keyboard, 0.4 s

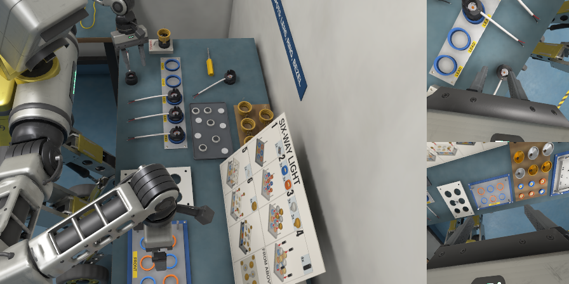R -50 770 287, 0 100 0, 11 0 -99, 110. L -194 1005 988, 15 94 -31, -91 0 -42, 44. Base. Camera 1081, 6 83 56, 100 -7 0

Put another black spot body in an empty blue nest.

L> a17 f8 s6 e8
